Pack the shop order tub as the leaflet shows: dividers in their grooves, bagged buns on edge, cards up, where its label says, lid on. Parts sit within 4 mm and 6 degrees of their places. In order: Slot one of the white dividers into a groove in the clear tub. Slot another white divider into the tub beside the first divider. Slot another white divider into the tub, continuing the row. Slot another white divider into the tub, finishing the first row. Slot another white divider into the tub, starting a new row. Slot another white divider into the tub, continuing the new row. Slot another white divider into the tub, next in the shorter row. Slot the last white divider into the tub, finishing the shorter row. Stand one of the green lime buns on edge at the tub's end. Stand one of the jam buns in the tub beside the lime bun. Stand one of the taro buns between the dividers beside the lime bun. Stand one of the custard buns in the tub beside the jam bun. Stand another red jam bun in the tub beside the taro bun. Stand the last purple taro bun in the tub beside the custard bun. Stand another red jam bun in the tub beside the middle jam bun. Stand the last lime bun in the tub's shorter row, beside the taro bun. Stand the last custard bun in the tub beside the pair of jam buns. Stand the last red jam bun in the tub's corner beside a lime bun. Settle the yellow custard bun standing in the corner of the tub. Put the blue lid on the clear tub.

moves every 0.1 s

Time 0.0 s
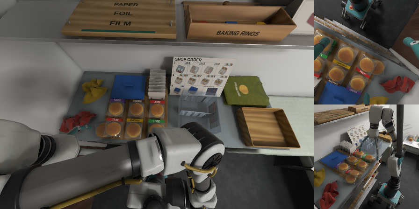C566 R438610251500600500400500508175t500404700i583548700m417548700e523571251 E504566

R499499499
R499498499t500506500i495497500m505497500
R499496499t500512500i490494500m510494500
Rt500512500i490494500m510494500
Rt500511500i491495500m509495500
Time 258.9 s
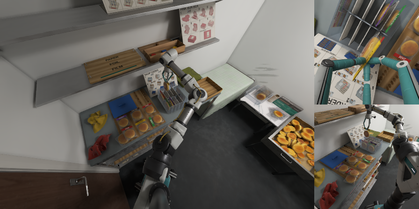C556 R523686442496600508410500457002t500492699i506505699m495504698e565637355 E432556

hold
hold
R500500499
R500507500
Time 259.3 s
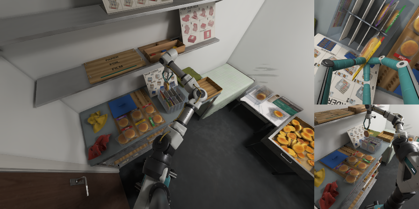C556 R523686442496600508410500457002t500492699i505505698m494504698e565637355 E432556

R501516501500499500500t500503499i499498499
R501526501m501499500
R501533502500498500500
R501540501t500502500i500498500
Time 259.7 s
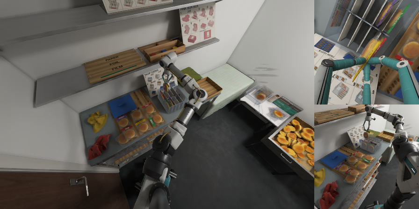C556 R523694443496600508410500456002t500492699i506505698m494504698e566638354 E432556

R501545500
R500548498
R500549497t500503499i499498499
R500549498
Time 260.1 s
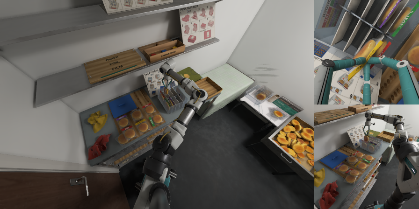C556 R524710443496600508411500455002t500492699i506505699m495504698e567639354 E432556

R500547498
R500541499
R499534499
R499525500
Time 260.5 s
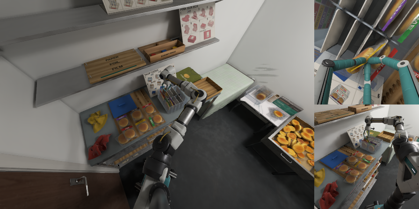C556 R524723443496600508411500455003t500492699i507506699m495505699e567640354 E432556

R499518500
hold
R499505501
R498501501t500502500
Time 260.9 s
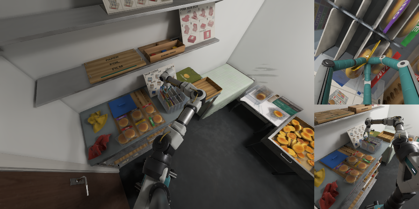C556 R524729443496600508411500455003t500493699i507506699m495506699e567640355 E432556

hold
hold
hold
hold
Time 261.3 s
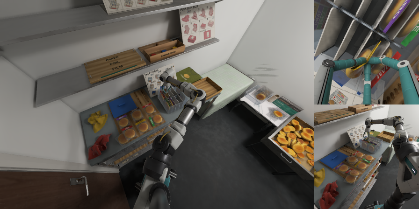C556 R524729444496600508411500455003t500493699i507506699m495505699e567640355 E432556

hold
hold
R499490501
R499480501e499505502
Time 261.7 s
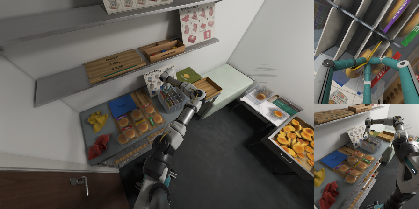C556 R524729443496600508411500455003t500493699i507506699m495505699e567640355 E432556

R499469501
R498463500500500500500
R499459500
R499457500i498497500
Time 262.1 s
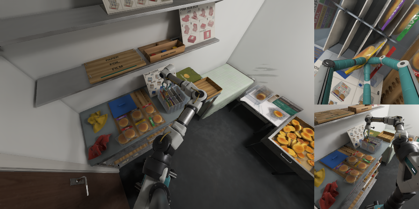C556 R524718444496600508411500455003t500492700i506505698m494505699e568640354 E432556

R499456499
R499456499
R499456499
R499457499i499498500m500498500
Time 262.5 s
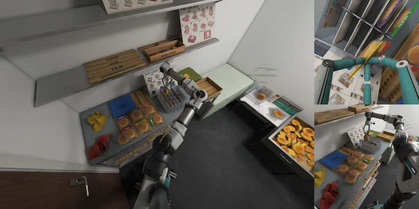C556 R524706444496600508411500455003t500492700i506505699m494505699e567639354 E432556

R500458498t500502499i500499500
R500460498
R500463498
R500469498
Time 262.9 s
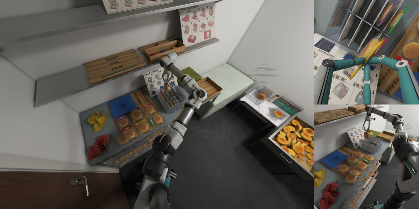C556 R524691443496600508411500455003t500492699i507504699m494504699e565638355 E432556

R500479498t500502500m500499500
hold
hold
hold
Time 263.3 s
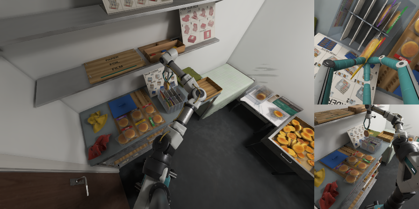C556 R524686443496600508411500455003t500492700i506505699m494505699e564637356 E432556

hold
hold
hold
hold
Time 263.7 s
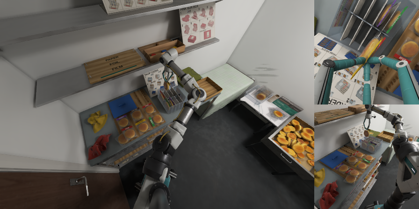C556 R524686443496600508411500455003t500492700i506505699m494505699e564637356 E432556

R500507497500498500500
R500516497500496499500
R500527496501495499500
R500534497501494499500
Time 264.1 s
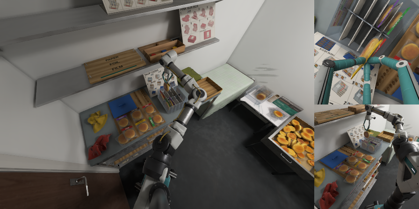C556 R524691443497600508412501452003t500492700i506505699m494505699e565638355 E432556

R501540497
R501545498
R500548498
R500549498
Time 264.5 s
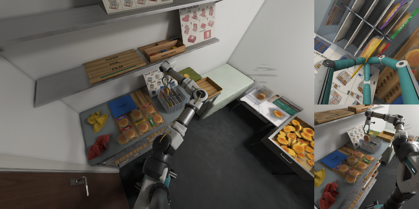C556 R524706443497600508414501449003t500492700i506505699m494505699e568638353 E432556

R500548498
R500546498e497512505
R500540499e496511505
R499532499
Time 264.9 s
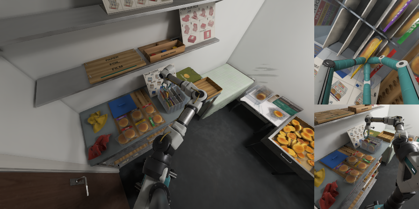C556 R524722443497600508414501449003t500492700i506505699m494505699e568641353 E432556

R500523499
R499516498
hold
R500503498
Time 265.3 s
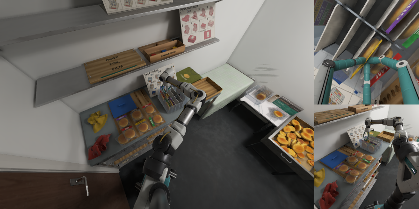C556 R524729443497600508414501449003t500492700i506505699m494505699e567641354 E432556

hold
hold
hold
hold
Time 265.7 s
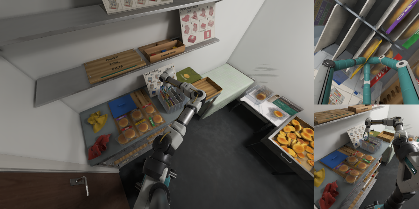C556 R524730443497600508414501449003t500492700i506505699m494504699e567641354 E432556

hold
hold
R500497498
R500496498t500498499i503501500m497501500
R500495498t500494499i506503500m493503500
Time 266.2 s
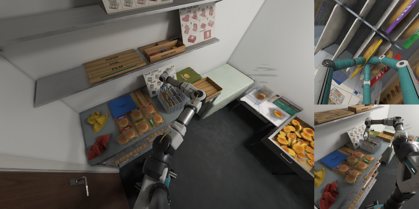C556 R524729443497600508414501449006t500491699i508505699m493505699e567641354 E432556

R500494498t500492500i507503500m492504500
R500491498
R500487498
R500483498
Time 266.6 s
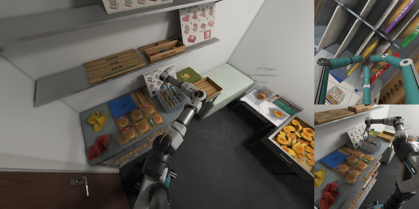C556 R524726442497600508414501449020t500484700i514508699m486508699e568641354 E432556

R500481498
R500485498
hold
hold
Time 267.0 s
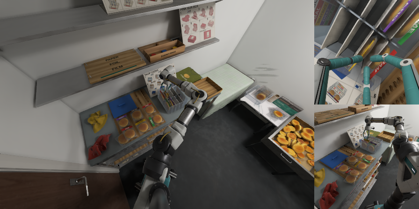C556 R524722442497600508414501449020t500484700i514508699m486509699e568640353 E432556

hold
hold
R502500502500504501500
R504503505500507501500
R505507507500509501500
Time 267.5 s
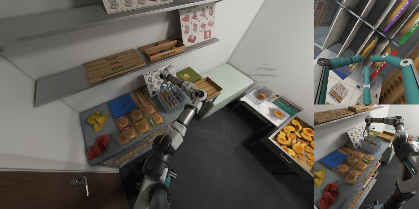C556 R524723443496600508412501452020t500484700i514508699m486509699e568641354 E432556

R505511508500509501500
R503516505500507501500
R501518502
R500514500
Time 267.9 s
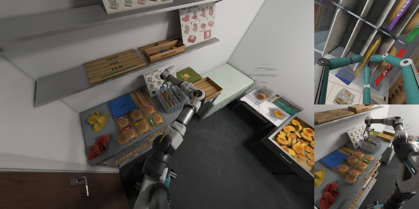C556 R526728446496600508409500460020t500484700i514508699m486509699e566642355 E432556

hold
hold
hold
hold
Rt500505500i496498500m503498500
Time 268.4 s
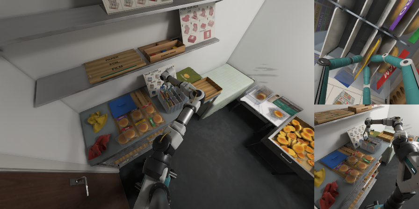C556 R526730446496600508408500460020t500484700i514508699m486509699e566642355 E432556

hold
Rt500505500i496498500m503498500
Rt500504500i497498500m503498500
Rm503498500
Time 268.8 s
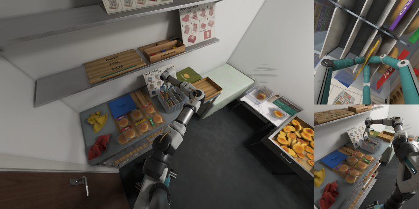C556 R526730446496600508408500460008t500491700i509505699m490506699e566642355 E432556

Rm501499500
Rt500503499i496498499m503498499
Rt500504499
hold
Ri497498499
Ri497497499
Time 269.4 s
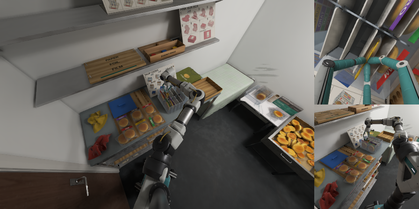C556 R526730446496600508408500460004t500492700i506505699m493506699e566642355 E432556

hold
R500497498i499498499
R500495498t500503499
R500492498m500499500
R499491497t500502499
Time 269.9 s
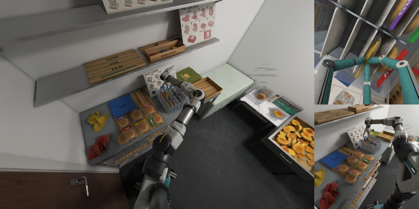C556 R526729446496600508408500460004t500492700i506505699m493506699e566642355 E432556

R498491495500499500500t500503499
R496492492500497499500
R494493490500496499500i498498499m501498500
R493495489500496500500t500504499
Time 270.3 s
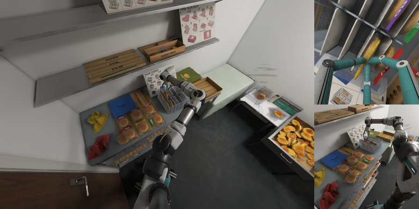C556 R524727444497600508410500457004t500492700i506505699m493506699e567641354 E432556

R494497491500497500500i497497499
R496498494t500503499i498498499
hold
Ri500498500m501499499
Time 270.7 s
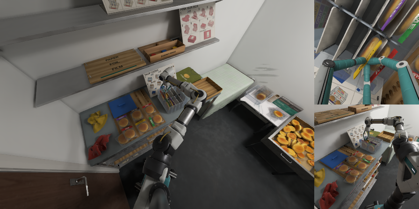C556 R523726442496600508411500455003t500492700i504505699m492505699e567640354 E432556

hold
Rm500499499
Rt500502500i501498500m500499500
hold
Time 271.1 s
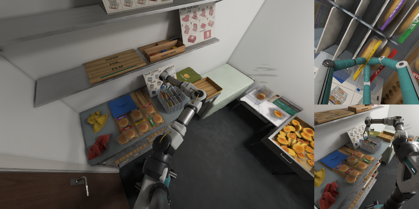C556 R523726442496600508411500455004t500492700i505505699m492505699e567640354 E432556

hold
hold
Ri500498500
hold
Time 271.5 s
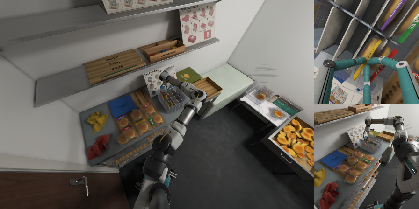C556 R523726442496600508411500455004t500492700i505505699m492506699e567640354 E432556

hold
hold
hold
R501498497
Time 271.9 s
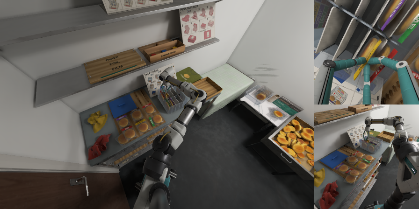C556 R523726442496600508411500455004t500492700i505505699m492506699e567640354 E432556

R501498496
R502499495
R501501496
R501504497
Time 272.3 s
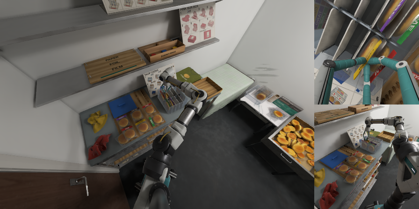C556 R523727441496600508411500455004t500492700i505505699m492506699e568640353 E432556

R500505498
R500504498
R500502498
R500501498
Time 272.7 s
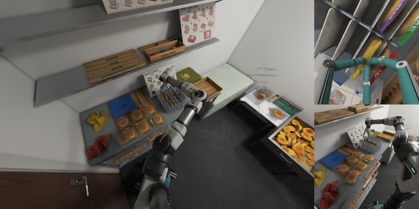C556 R523729441496600508411500455004t500492700i505505699m492506699e568640353 E432556

hold
hold
hold
hold
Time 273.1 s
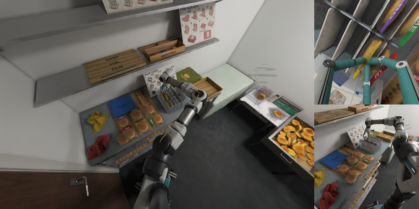C556 R523729441496600508411500455004t500492700i505505699m492506699e568640353 E432556

hold
hold
hold
R500497498t500501499i501498500m500499500
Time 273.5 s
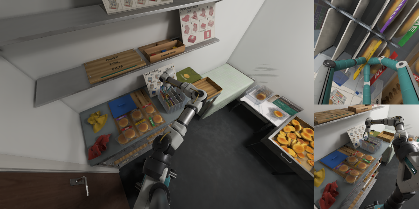C556 R523729441496600508411500455004t500492700i505505699m492506699e568640353 E432556

R500496498t500497499i505500500m498501500
R500495498t500493499i508502500m495502500
R500494498t500492500i508504500m495503500
R500491498m496502500
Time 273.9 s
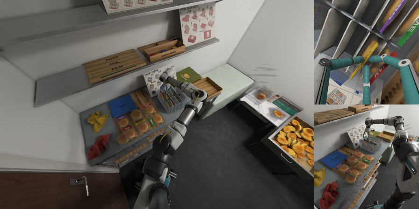C556 R523728441496600508411500455013t500487699i511506699m488507699e568640353 E432556

R500486498
R500482498
R500481498
R500486498
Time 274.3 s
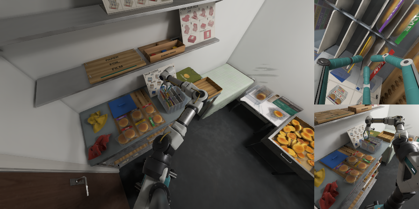C556 R523723441496600508411500455020t500483699i514509700m486508699e569639352 E432556

hold
hold
R500498499
hold
hold
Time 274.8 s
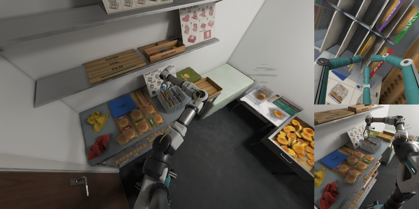C556 R524721441496600508411500455020t500483699i514509700m486508699e569639352 E432556

R505502501500502500500
R509506503500504500500
R511511504500505500500
R509515504
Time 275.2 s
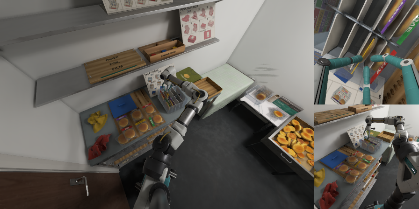C556 R526724442497600508409500458020t500483699i514509700m486508699e569639352 E432556

R505517502
R502517500
R500511499
R500505499e497507503
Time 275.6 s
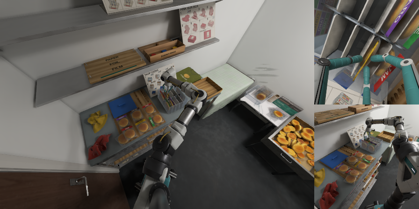C556 R527729443497600508409500459020t500483699i514509700m486508699e568640353 E432556

hold
hold
hold
hold
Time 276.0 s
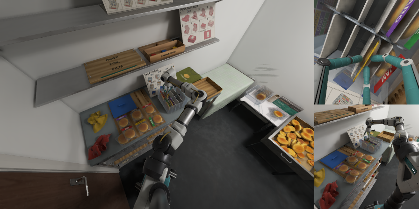C556 R527730443497600508409500459020t500483699i514509700m486508699e568641353 E432556

Rt500505500i496497500m504498500
hold
Rt500505500i496497500m504498500
Rt500504500i496498500m504497500
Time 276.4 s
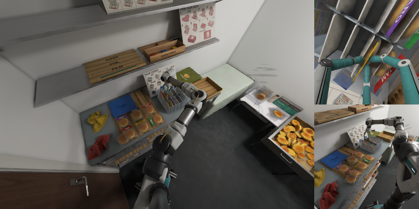C556 R527730443497600508409500459011t500488699i511506700m490506699e568641353 E432556

Rt500503499i496498499m503498499
Rt500502500i498499500m501499500
Rt500503499i496498499m503498499
Ri497498499
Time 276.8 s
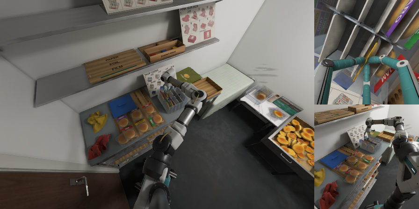C556 R527730443497600508409500459005t500491699i508505699m492505699e568641353 E432556

hold
hold
R500497499
R500495498
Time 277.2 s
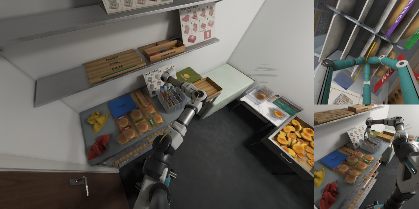C556 R527730443497600508409500459003t500491699i507504699m493504699e568641353 E432556

R499492498i498498499
R498490498
R496490498500499500500
R493492497500498500500
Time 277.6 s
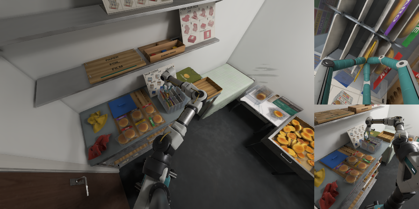C556 R526727443497600508409500459003t500491699i506504699m494504699e568641353 E432556

R491495497500497500500
R489497497500496500500
R490498497
hold
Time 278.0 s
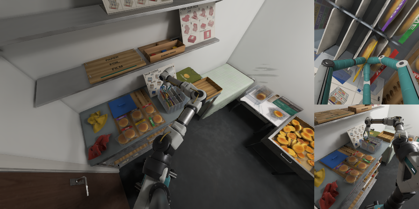C556 R523727442496600508410500456003t500491699i506504699m493504699e568641354 E432556

hold
R499498498
hold
hold
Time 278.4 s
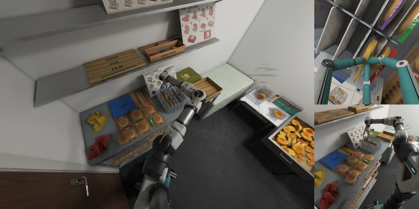C556 R523727442496600508411500455003t500491699i506504699m493504699e567641354 E432556

hold
hold
hold
hold
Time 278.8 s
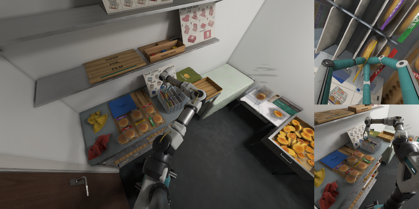C556 R523727442496600508411500455003t500492699i506504699m493504699e567641354 E432556

hold
hold
hold
hold
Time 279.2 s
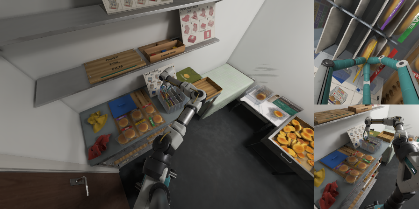C556 R523727442496600508410500455003t500492699i506504699m493504699e567641354 E432556

R501498497501501500500
R502498495500502500500
R502499494500503500500
R502501495500503500500
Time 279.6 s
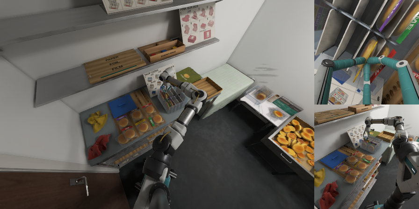C556 R523727441497600508409500457003t500491699i506504699m494504699e568640353 E432556

R501504497
R501505498
R500504498
R500502498
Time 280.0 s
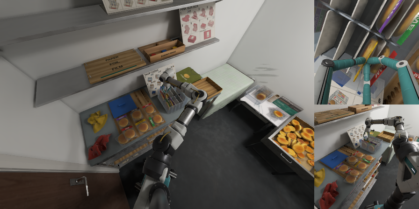C556 R523729441497600508409500459003t500491699i506504699m494504699e568640353 E432556

hold
hold
hold
hold
